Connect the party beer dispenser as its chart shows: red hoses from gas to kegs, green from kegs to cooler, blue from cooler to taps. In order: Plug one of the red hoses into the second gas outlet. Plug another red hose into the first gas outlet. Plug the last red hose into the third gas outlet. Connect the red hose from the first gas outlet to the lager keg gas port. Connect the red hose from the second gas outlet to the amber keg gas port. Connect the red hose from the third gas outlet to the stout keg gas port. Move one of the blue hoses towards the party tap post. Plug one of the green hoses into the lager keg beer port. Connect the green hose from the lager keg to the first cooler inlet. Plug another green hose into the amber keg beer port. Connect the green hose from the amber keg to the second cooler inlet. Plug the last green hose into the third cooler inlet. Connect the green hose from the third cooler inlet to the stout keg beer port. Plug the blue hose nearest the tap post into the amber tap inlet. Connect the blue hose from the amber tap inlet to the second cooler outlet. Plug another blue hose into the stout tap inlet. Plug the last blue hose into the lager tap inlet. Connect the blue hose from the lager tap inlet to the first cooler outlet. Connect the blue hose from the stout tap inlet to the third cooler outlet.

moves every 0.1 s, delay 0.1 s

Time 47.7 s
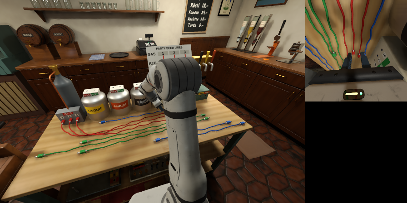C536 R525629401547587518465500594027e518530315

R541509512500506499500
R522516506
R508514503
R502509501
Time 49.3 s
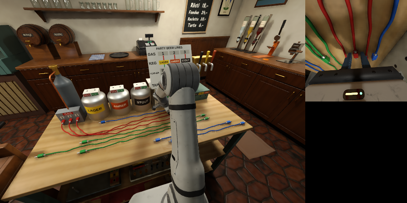C536 R541648405547587515471500596027e522537326

R501505500
R500505500500500500473
hold
hold
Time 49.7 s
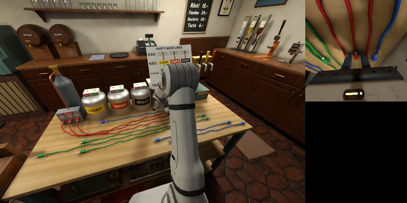C536 R541648405548587515471500596026e521537327

hold
hold
R500505503
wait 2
R500502503
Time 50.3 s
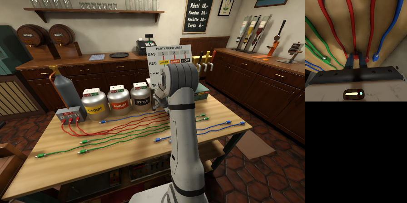C536 R541648405548587514471500596015e521537327

R500497503
R499485502
R495471499
R476464493500501504500
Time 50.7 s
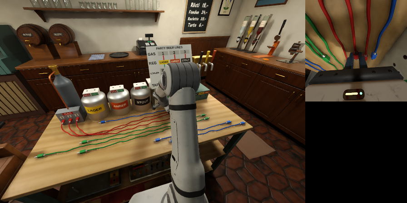C536 R540642405547587515471500596015e522534323

R457465489500503508500
R443468486501505513500
R437471484501506519500
R435473482501507522500
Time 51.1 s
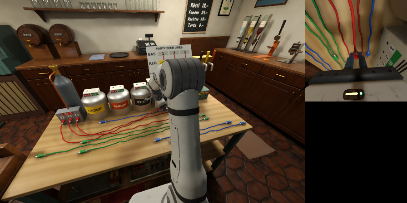C536 R518629399532594514477493597015e519529312

R434473482501508524500
R434473483501508524500
R434472484501508524500
R433472487501508524500
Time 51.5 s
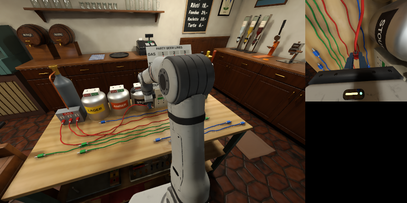C536 R490617392501599514492486599015e518525302

R432472490501508525500
R432471495501508525500
R431470499501508524500
R431471504501508524500
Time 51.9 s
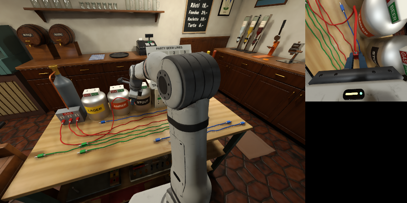C536 R462605390470594518509484598015e516524298

R432471508501508525500
R433471512501507525500
R433472515502508524500
R433472518502508524500
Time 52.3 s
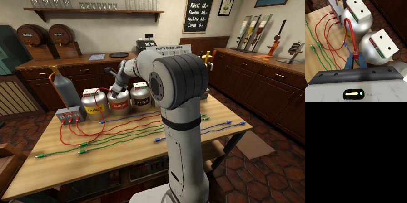C536 R437594393445580523523488597015e513525300

R434471519501508524500
R436471520501508523500
R437473519502507521500
R442482517502505516500
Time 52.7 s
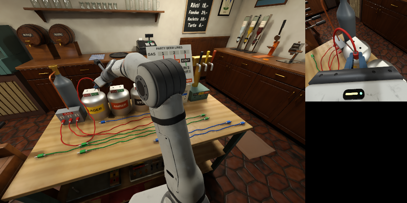C536 R406581402424556533538497593015e502530308

R451493515501503510500
R467504511500502505500
R482510507
R492509503
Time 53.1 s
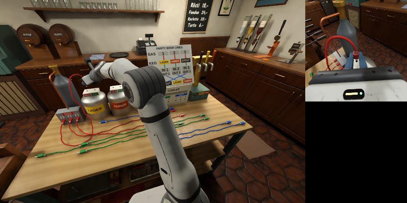C536 R391581407421549536541500591015e494536314

R496506502
hold
R500501500
hold
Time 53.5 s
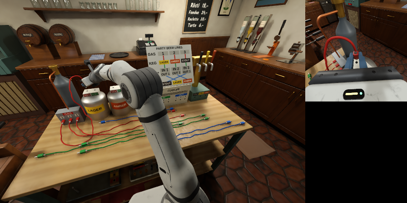C536 R390583408420549536541500591015e493537315

R500500500
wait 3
R500501500
R500503499
R500505499
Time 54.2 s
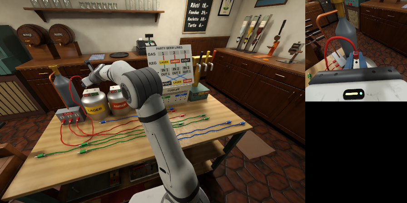C536 R390584408420549536541500591015e493537315

R501505499
R501505499501500500500
R500505499
R500505499
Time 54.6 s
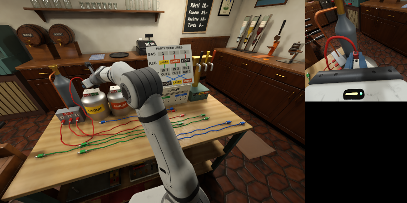C536 R390586407420549536541499591015e493537315

R500505499
R500505500
R500505500
R500506500
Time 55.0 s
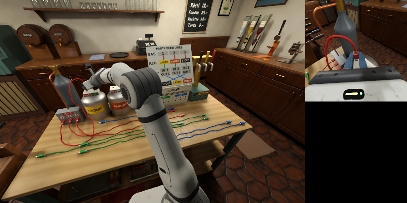C536 R390588407420549536541499591015e493537315

R500505500
R500505500
R501507500
R501507500
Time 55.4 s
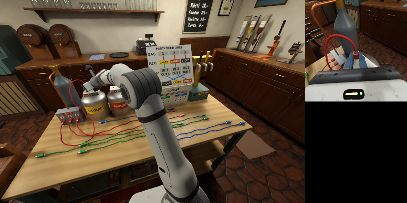C536 R390590407420548536541499591015e493538316

R501507501
R501507501
R501509501
R501511501
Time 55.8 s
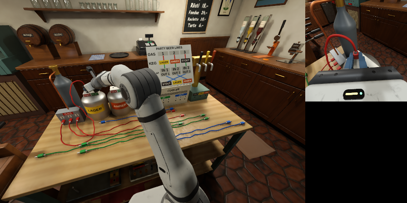C536 R390591407420547536541499591015e492538316

R501513501
R501513501
R501513501
R499501501500500500500
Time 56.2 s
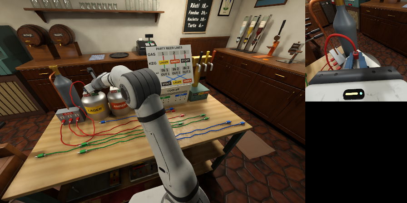C536 R390592407419547536541499591015e492538317

R500501501499500499500
hold
hold
hold
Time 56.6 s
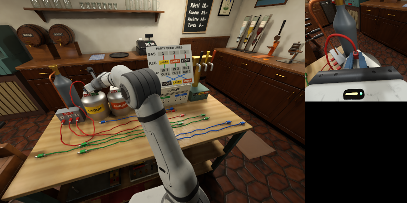C536 R390592407420547536541500591015e492538316

hold
R501501501500500499500
hold
R501500500500500499500
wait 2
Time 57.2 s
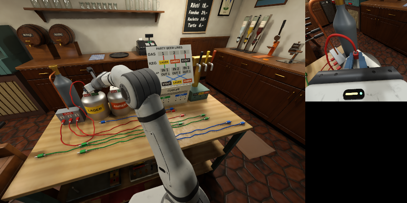C536 R390592407420548536540500591015e492538316

R501500500500500499515
R501500500500500499512
hold
hold
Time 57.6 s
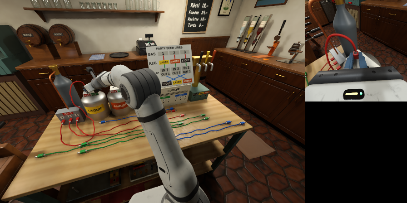C536 R390593407420549536540499591024e492538316

hold
hold
R502498499
R506496497
R516492494
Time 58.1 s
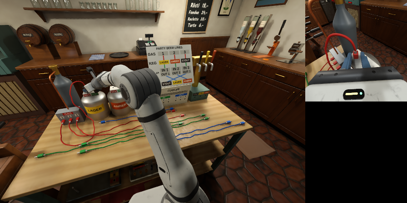C536 R390592407420549536540499591027e493538316

R527488490500501500500
R544487487501502497500
R558489485502501493500
R566491485505499489500
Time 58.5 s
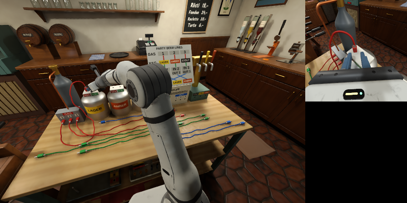C536 R405588402422550538542497591027e504529306

R568494485507497485500
R568496486508496482500
R569496487508495481500
R570496489509496480500
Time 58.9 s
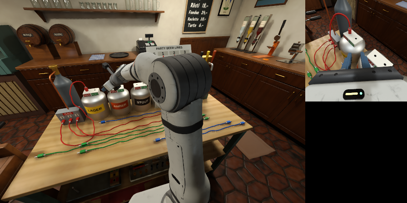C536 R434585396433562540535479591027e517522292

R571496491509497479500
R571497495507498479500
R572498500506499478500
R573499505506501477500
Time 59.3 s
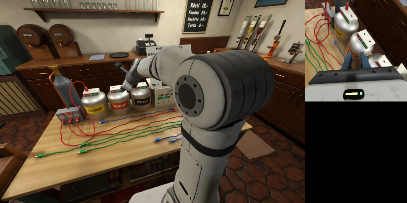C536 R464583393450574546522460589027e526519280

R573499509505502477500
R573500513503502476500
R572502517502502476500
R571507520500503475500
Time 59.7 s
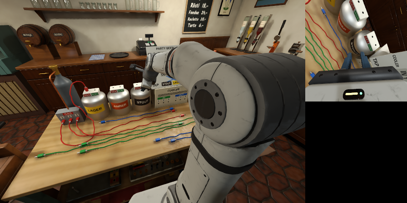C536 R494583397477583552508449586027e528519277

R570514521497503474500
R565525522493501474500
R559536521490500474500
R550546520488498474500
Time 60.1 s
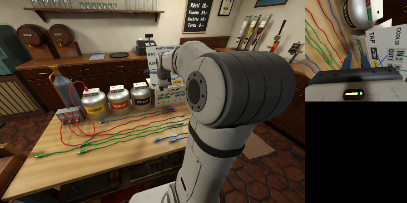C536 R522591405509588546492455589027e527521290

R541553519486495474500
R533558518484493475500
R526560516484493478500
R519557513487495484500
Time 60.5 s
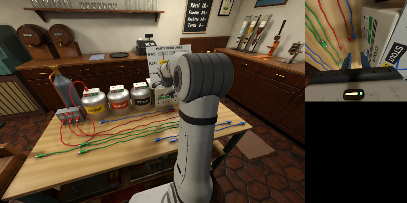C536 R537610411534589531475477594027e526526306

R514550510489498490500
R508537506492499495500
R504524503496500498500
R501512500498500500500
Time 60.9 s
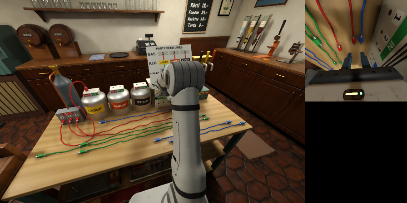C536 R544632415548586517468499595027e524536325

R500507499499500500500
hold
hold
hold
